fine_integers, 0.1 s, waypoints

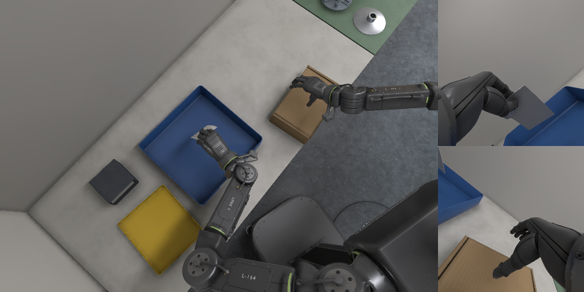R 530 -148 1002, 23 11 -97, 95 19 24, 75, tips 13 -5 105, 18 83 105, 3 83 105, -11 83 102, -24 83 88. L 579 214 1038, 71 11 -70, -69 -10 -72, 0, tips 12 -35 103, 17 -42 105, 3 -43 105, -10 -38 100, -24 -40 92. Base. Camera 305 347 1986, 22 -15 -96, -54 -84 1
53028,-14803,100221,19069,23311,3445,7514,1263,-466,10485,1753,8301,10530,316,8314,10520,-1055,8349,10188,-2354,8334,8828,57900,21447,103779,-18503,16029,-6708,0,1248,-3452,10281,1719,-4153,10517,327,-4311,10451,-1012,-3791,10038,-2367,-3981,9184,0,0,0

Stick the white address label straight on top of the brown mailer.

53048,-14740,100224,19066,23313,3473,7378,1252,-455,10487,1748,8307,10529,311,8304,10523,-1050,8354,10183,-2352,8350,8848,57882,21525,103777,-18550,16011,-6667,0,1456,-4804,9744,1610,-2606,9739,378,-3760,10113,-1009,-3879,10133,-2348,-4074,9184,-917,-9009,476
